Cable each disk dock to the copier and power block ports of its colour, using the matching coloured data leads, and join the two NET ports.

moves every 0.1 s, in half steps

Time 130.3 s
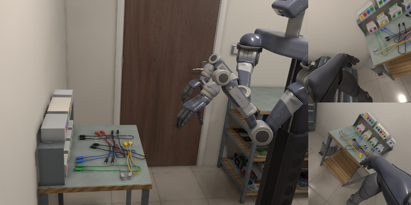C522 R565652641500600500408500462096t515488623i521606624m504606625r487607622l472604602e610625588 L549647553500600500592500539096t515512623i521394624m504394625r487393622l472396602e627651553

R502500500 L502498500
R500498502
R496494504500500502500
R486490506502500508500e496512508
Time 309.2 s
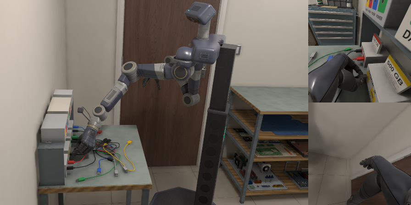C522 R507683780500600500404500529096t515488623i521606624m504606625r487607622l472604602e574686742 L419707576440577477465500594000t511462623i516443626m506455563r490457556l478458551e476627667

L483498505
hold
hold
L493500502t509473488i506531484
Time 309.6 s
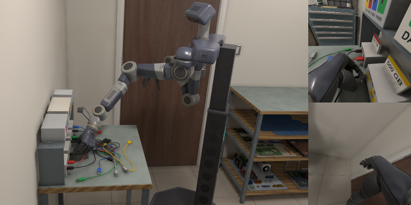C522 R507683780500600500404500529096t515488623i521606624m504606625r487607622l472604602e574686742 L419706576440577477465500594000t511462623i516443626m506455563r490457556l478458551e476626667

L502500501t503490497i502511496
L506502500496504511500t500501500i500499500
L510504502492506521500t499502500i499498500
L518506504493508525500t499503500i499497500
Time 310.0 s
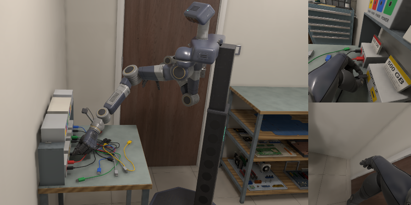C522 R506683780500600500404500529096t515488623i521606624m504606625r487607622l472604602e574686742 L419707576433571477468500595002t511465624i516441626m506455563r490457556l478458551e479632671

L524506505493508525500t500503500i500497500
L525506503493508525500t502505500i500495499m500501505r500502503l501502502
L520504503494506523500t503503500i500497499m500501504r500501503l500501503
L512502502494504515500t503502501m500501508r500502506l501502506
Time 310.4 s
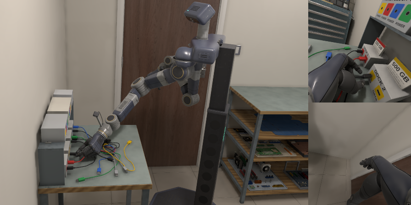C522 R507683780500600500404500529096t515488623i521606624m504606625r487607622l472604602e575686742 L423708577419555478474500597008t513469624i516436625m507456566r490458559l478459553e492650677

Lm500500505l500501505
Ll500500503
Lt501500500m500500502r500500502l500500502
Lm500500502r500500502l500500502
Lm500500502r500500502l501501502
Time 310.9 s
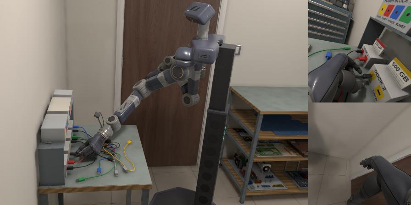C522 R506683780500600500404500529096t515488623i521606624m504606625r487607622l472604602e575686742 L423708577419554478474500597008t514470624i516436625m507456571r490459563l478460558e494653677

Lm500500502r500500502
hold
L503500499m500500502r500501501
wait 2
L503498499
L502498501502498501500t500495500i500503500
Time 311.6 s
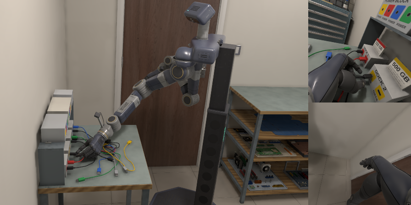C522 R506683780500600500404500529096t515488623i521606624m504606625r487607622l472604602e575686742 L424708577419554478474500597008t515469624i516436625m507456575r490460566l479461560e494653677

L501498503502494501500
L499498502500494500500i500503500
L499498502t500496500i500504500
Lt500496500
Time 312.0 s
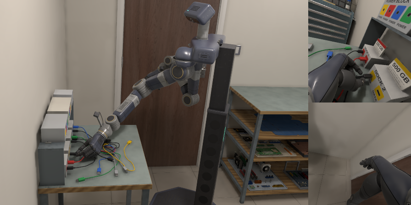C522 R506683780500600500404500529096t515488623i521606624m504606625r487607622l472604602e575686742 L423708578419554476471500596001t515464624i516440625m507456575r490460566l479461560e494653677

Lt500496500i500504500
Lt500496500i500504500
L501498498500506500500t500499500i500504500
Li500501500
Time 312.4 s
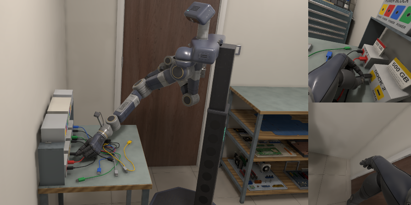C522 R507683780500600500404500529096t515488623i521606624m504606625r487607622l472604602e575686742 L423708577419554478473500596000t515462625i516444626m507456575r490460566l479461560e494653677

Lt501492497i501508497m500500499l500500499
Lt502484495i503514495m500500497r500500497l500500497
Lt502481493i503517493
Lt502487496i502512496m500500497r500500497
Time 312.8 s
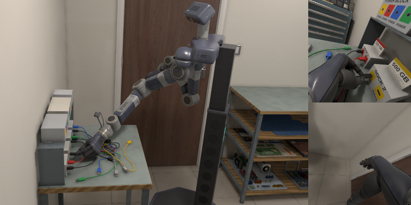C522 R506683780500600500404500529096t515488623i521606624m504606625r487607622l472604602e575686742 L423708577419554478474500596000t515460624i516445625m507456572r490460563l479461557e494653677

Lm500500497r500500497l501499497
Lt501491497i501509497m500500497
L497498501t502489496i502511496m500500497r500500497
L493498502t501490497i501509497m500500497r500500497l500500498
L489500502i502510497m500500497l500500498
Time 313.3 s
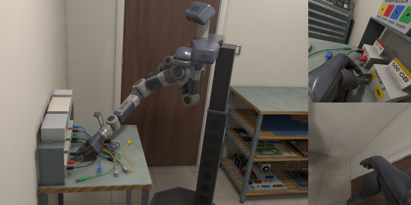C522 R507683780500600500404500529096t515488623i521606624m504606625r487607622l472604602e575686742 L423708578419554477473500596000t514460624i516444626m507456568r491460559l479460554e494652677

L486500503t502488496i502512496m500500497r500499498l500500498
L483500505t503485495i503515495m500500497l500499498
L481500506501504503500t503483494i503517493m500500497r499499499
L481502506t504482493i504519492m500499498r499499499
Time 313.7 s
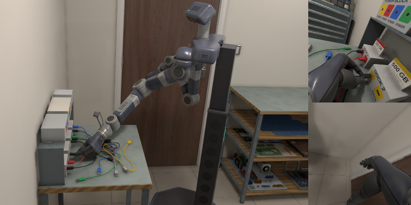C522 R507683780500600500404500529096t515488623i521606624m504606625r487607622l472604602e574686742 L423708577419554477473500596000t513458624i516444626m507456564r490459557l479459551e494653676

L481500506t504480492i503522491m500499498l500499499
L480498503i501521491r500499499
Li495517492r500498499
L480504508
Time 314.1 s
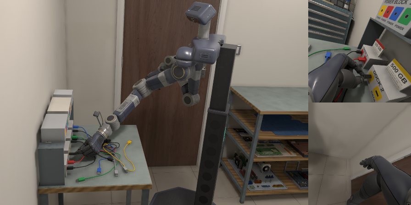C522 R507683780500600500404500529096t515488623i521606624m504606625r487607622l472604602e574686742 L422707577419554477473500596000t512459624i519447625m507455562r490458556l478458551e493653676

Lt504484494i499513494m500500501l500500501
hold
Li499513494m500500502r500500501
Lt504491497i502508497m500501502r500501502l501501501
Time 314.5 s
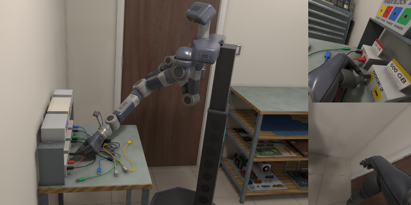C522 R507683780500600500404500529096t515488623i521606624m504606625r487607622l472604602e574686742 L422707577419553477473500596000t512458624i516446625m507455563r490457556l478458551e494653676

Lt503493498i501507498m500501503r500501503l501501502
L485508505
Lm500500503r500501503l500501503
L485510505
L483510506m500500502
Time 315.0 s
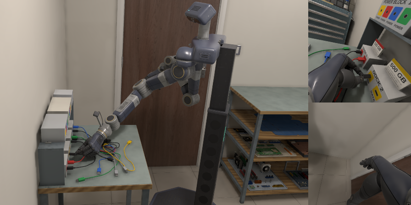C522 R507683780500600500404500529096t515488623i521606624m504606625r487607622l472604602e574686742 L422707577419553477473500596000t512458624i516446626m507456568r490459561l478460555e494653676

L480510508
L478512509
L478512507
L477508504
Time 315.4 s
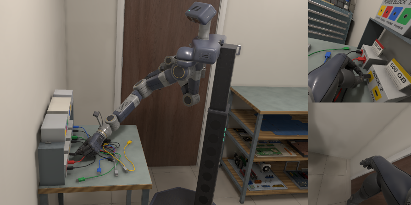C522 R507683780499600500404500529096t515488623i521606624m504606625r487607622l472604602e574686742 L422707577419553477473500596000t512457624i516446626m507456568r490459561l478460555e494653676

L476508506
L476510506
hold
hold
L490504503t503494498i501507497m500500501r500500501l501500501
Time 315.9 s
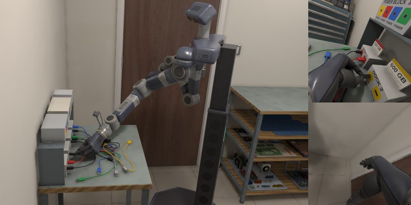C522 R507683780499600500404500529096t515488623i521606624m504606625r487607622l472604602e574686742 L422707578419554477473500596000t512457624i516445626m507456569r490459561l478460555e493653676

L500498500t503501500i500501499m499500503r500500502l501500502
L504498500t502510501i499493500m499501505r500501503l501501503
L506494500t502514500i499489500r500501503
L511492500501510498500t502514500i499489500m500500502r500501503l500500502
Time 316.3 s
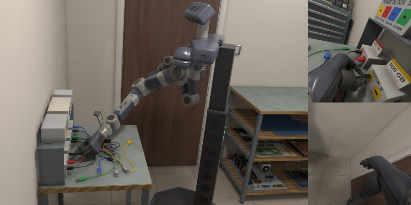C522 R506683780500600500404500529096t515488623i521606624m504606625r487607622l472604602e574686742 L422706578418554479474499597001t514464624i516441625m506457573r490460564l479461558e493651677

L515490499501518496500t501508500m500500501r500500502
L516488497500526496500i499498500l500500501e474476488
L514488497500534494500e472480479
L516488497501536492500t500499500e476490472
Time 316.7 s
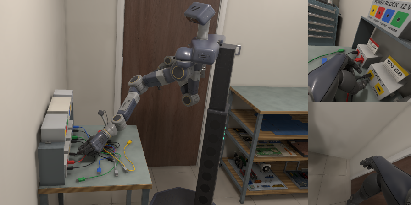C522 R506683780500600500404500529096t515488623i521606624m504606625r487607622l472604602e574687742 L426704578418558498497500600012t515472624i515435625m506457574r490460566l479461559e488647675

L517488500501536492500e483500470
L516484502500536494500e490508471
L516482502498536493500e493514468
L516480502498538495500e496518464
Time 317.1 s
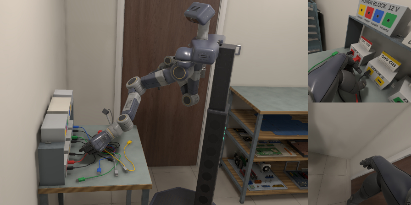C522 R506683780500600500404500529096t515488623i521606624m504606625r487607622l472604602e574687742 L429701579424563519525500597010t515471624i515435625m506457574r490460566l479461559e485648668

L516480504498538495500
L517478506498536493500
L516478508498536493500
L516474508496536494500
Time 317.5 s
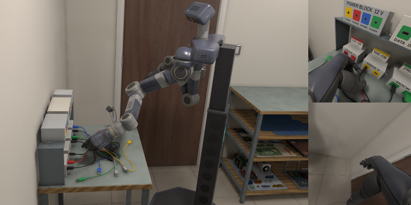C522 R506683780500600500404500529096t515488623i521606624m504606625r487607622l472604602e575686742 L433696581436567538551500586010t515471624i515435625m506457574r490460566l479461559e485652660

L516474508496538494500
L516476510496538494500e492508457
L514478514495536496500
L513480517495536496500
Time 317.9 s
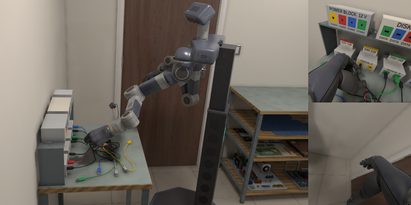C522 R506683780500600500404500529096t515488623i521606624m504606625r487607622l472604602e574687742 L437691584452571551573500568010t515471624i515435625m506457574r490460566l479461559e484655651

L514484520495536496500
L513488522495536496500
L512494526495536496500
L509498527494536498500
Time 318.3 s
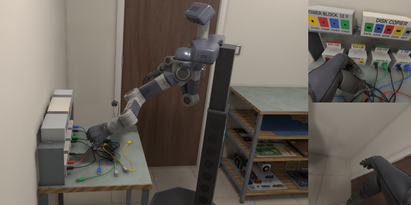C522 R506683780500600500404500529096t515488623i521606624m504606625r487607622l472604602e574687742 L440690590470575559589500545010t515471624i515435625m506457574r490460566l479461559e485657645

L507502526494536498500e501502481
L506504525494536498500e501500481
L504506523494536500500e502502482
L505508521492536499500
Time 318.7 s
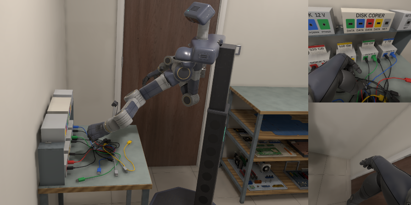C522 R506683780500600500404500529096t515488623i521606624m504606625r487607622l472604602e574686742 L441692595488578561598500519010t515471624i515435625m506457574r490460566l479461559e486658641

L503506520492536499500
L501506520494536500500
L502506518494536500500
L502506518493536502500
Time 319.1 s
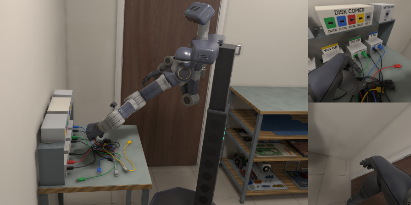C522 R506683780500600500404500529096t515488623i521606624m504606625r487607622l472604602e574686742 L442693599505582557600500490010t515471624i515435625m506457574r490460566l479461559e486659637

L501504515493536502500
L501502513493536502500
L501502513492534504500
L502502511495522502500
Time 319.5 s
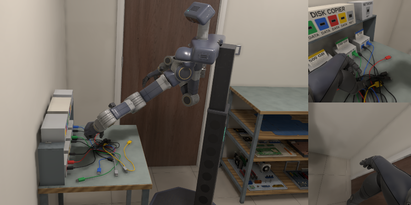C522 R506683780500600500404500529096t515488623i521606624m504606625r487607622l472604602e574686742 L442695602517585550594500467010t515471624i515435625m506457574r490460566l479461559e486658633

L504502508497508501500
hold
hold
L502498501
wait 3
L501498503
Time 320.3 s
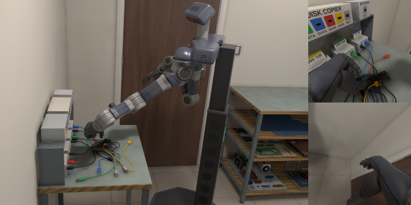C522 R506683780500600500404500529096t515488623i521606624m504606625r487607622l472604602e574686742 L442695603519585549593500463010t515471624i515435625m506457574r490460566l479461559e487659633

hold
hold
hold
L511508506498500499500t500496500i501504500
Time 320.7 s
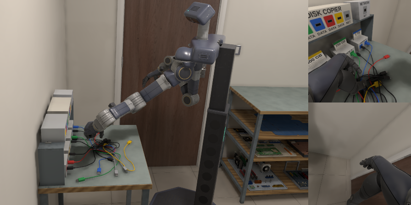C522 R506683780500600500404500529096t515488623i521606624m504606625r487607622l472604602e574686742 L442695603519585549593500463010t515471624i515435625m506457574r490460566l479461559e487659634

L519516511496500500500
L524524515
L527526514497498501500t500496499i500504499e514518524
L523522513495498502500t500499500i500501500
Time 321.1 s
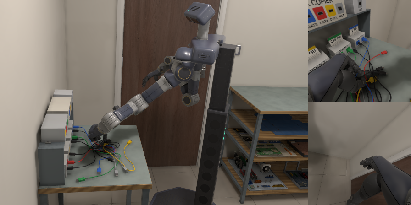C522 R506683780500600500404500529096t515488623i521606624m504606625r487607622l472604602e574687742 L447701606518587546593500464003t515466624i516440625m506457574r490460566l479461559e490663638

L517516511t500495499i500505499m500500499r500500499
L509508505t501488496i502512496m500500497r500500497l500500498
L504502501500500500500t500499500i500501500m500499500r500500501l501500500
Lt499505502i499495502m500500501r500500501l500500501
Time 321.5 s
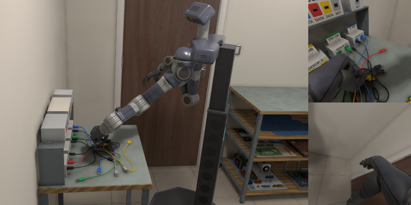C522 R506683780500600500404500529096t515488623i521606624m504606625r487607622l472604602e574687742 L449703607517588545593500464000t516461623i517445624m506456573r490460565l479461559e492665640

Lt499507502m500500502
hold
hold
L504508506
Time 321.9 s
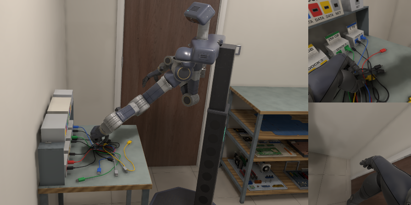C522 R506683780500600500404500529096t515488623i521606624m504606625r487607622l472604602e574687742 L449703607517588545593500464003t515466624i516440626m506456574r490460566l478461560e492665640

L505518510
L507526511
L507528511499498502500
L505524510
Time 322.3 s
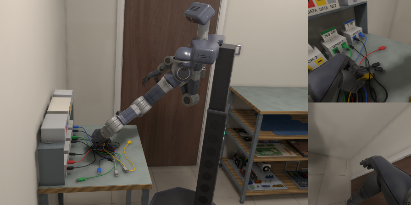C522 R506683780500600500404500529096t515488623i521606624m504606625r487607622l472604602e574687742 L449709609517588545594500465003t515466624i516440626m506456574r490460566l478461560e494667642

L504518506
L503510503
L502502501
hold
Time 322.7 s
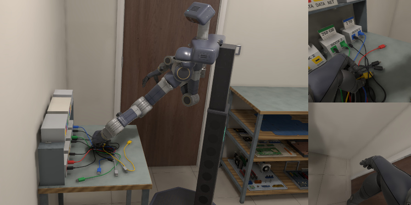C522 R506683780500600500404500529096t515488623i521606624m504606625r487607622l472604602e574687742 L450711610516588545594500465003t515466624i516440626m506456574r490460566l478461560e495668643

Lt500501501
Lt500505501i499495500
L502500501t500507500i499494499
Lt500507500i499493499
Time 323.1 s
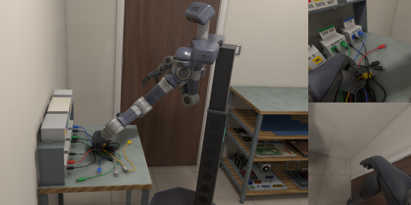C522 R506683780500600500404500529096t515488623i521606624m504606625r487607622l472604602e574687742 L450711610516588545594500465008t515470625i515437625m506456574r490460566l478461560e495668643

L504502501t500505500
L503502503t500504500i500496500
L504502506500498500500
L507500509t500502500i500498501
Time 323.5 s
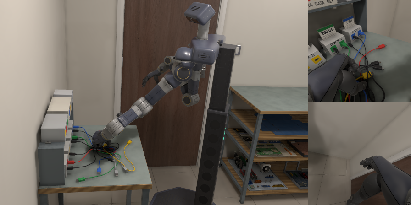C522 R506683780500600500404500529096t515488623i521606624m504606625r487607622l472604602e574687742 L450712610516588545594500466015t515474624i515433625m506456574r490460566l478461560e496668644

L507500511500498500500t500499500i500497501
L507500511t501490498i501506499m500500498r500500499l501500498
L504500506500498500500t502482495i502515496m500500497r500500497l501500497
Lt502480494i503518494m500500497
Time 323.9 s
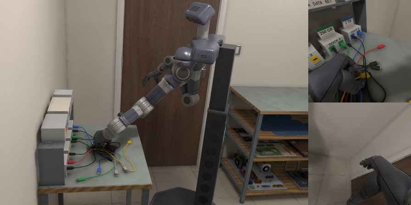C522 R506683780500600500404500529096t515488623i521606624m504606625r487607622l472604602e574687742 L451712612515588545594500467003t516466622i516438624m506456572r490460564l479461558e497669646

Lt501485496i502514496m500500497r500500497l501500497
Lt501486496m500500497r500500497
Li501513496m500500497l501500498
Lt501487496i501512496m500500497r500500497l500500498
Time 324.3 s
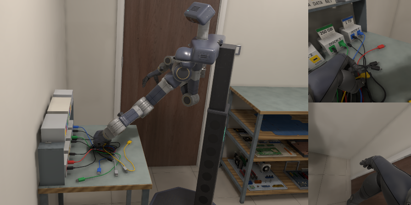C522 R506683780500600500404500529096t515488623i521606624m504606625r487607622l472604602e574687742 L451712612515588545595500467003t516465623i516438624m506456568r490460561l480461555e497669646

L501496503t500493498i500507498m500500497l500500498
L501492503t500496499i500504499m500500497r500500497l500500498
L502490501t500497500i500502500m500500497r500499498l500499498
L502492501t500498500i500501500m500499498l500499499
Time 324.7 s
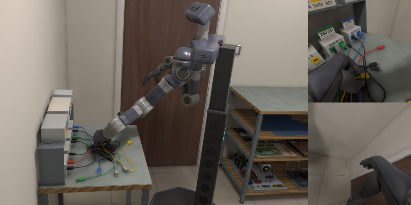C522 R506683780500600500404500529096t515488623i521606624m504606625r487607622l472604602e574687742 L451710612516588545594500467004t515466624i515437625m506456565r491460558l479460553e497669646

Lt500499500i500501500m500500501r499498500l500498500
Lm500500503r499499502l500499502
Li500501500m500500504r499500503l500500503
Lt500499500m500500504r500500503
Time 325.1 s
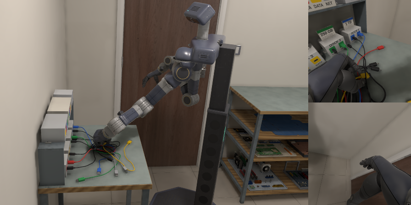C522 R506683780500600500404500529096t515488623i521606624m504606625r487607622l472604602e574687742 L451710612516588545594500467005t515466624i515436625m506456567r490459560l478460555e497669646

Lr500500503l500501502
Lt501500500i500501500m500500502r500500502
Lt500503500i500498500m500500502r500500502l500500502
Lt500507500i500496500m500501503r500500502l501501503
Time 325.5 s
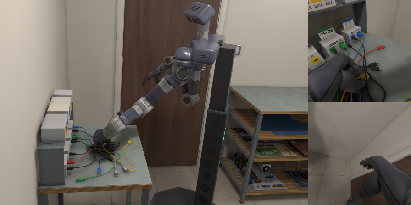C522 R506683780500600500404500529096t515488623i521606624m504606625r487607622l472604602e574687742 L451710612515588545594500467006t515467624i515436625m507456570r490459563l478460556e497669646

Lt500508500i500495500m500501504r500500502
Li500495500m500500502r500500502l501501502
Lm500499502l500500501
Li499497500r500501501
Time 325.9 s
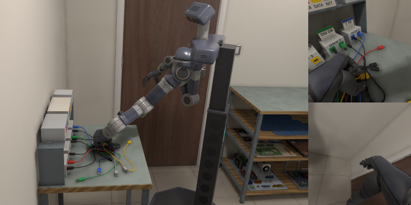C522 R506683780500600500404500529096t515488623i521606624m504606625r487607622l472604602e574687742 L451710612515588545594500467016t515475624i515431625m507457574r490459565l479461559e497669646

Lr500501501
Li499498501
hold
Lt500493499i501506499m500500499r500500499
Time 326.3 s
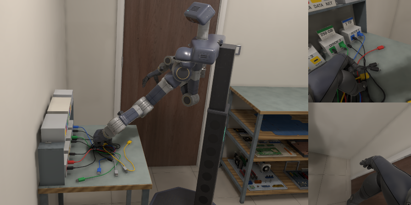C522 R506683780500600500404500529096t515488623i521606624m504606625r487607622l472604602e574687742 L451710612515588545594500467017t515475624i515429626m507456574r490460566l478461559e497669646

Lt501487497i502514496m500500497r500500497l501500497
Lt501489498i502511497
Lt500506501i500495501m499500501r500500501l500500501
Ll500500502
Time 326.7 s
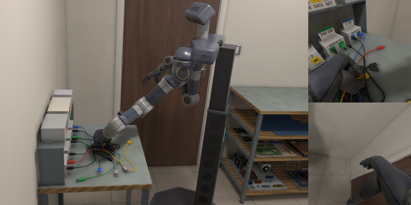C522 R506683780500600500404500529096t515488623i521606624m504606625r487607622l472604602e574687742 L451710612516588545594500467007t516469623i516436624m506456573r490460564l479461558e497669646

hold
Li499497501m500500501
hold
Lt500499500i499502500
L503500503496496500500t500494499i500505499
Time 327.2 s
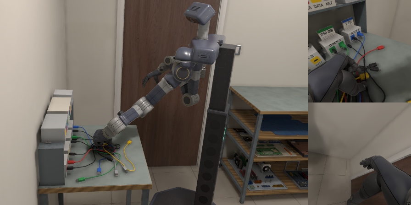C522 R506683780500600500404500529096t515488623i521606624m504606625r487607622l472604602e574687742 L451710612515588545595500468015t515475624i515432626m506456574r490460566l479461559e497669646

L505502504493490502500t500499501i500502500
L504502506493488502500t501494499i501507498m500500499r500500499
L504502506493490502500t500502500i500499500m500500501r500500501
L503502503495494502500t500502500m500500501
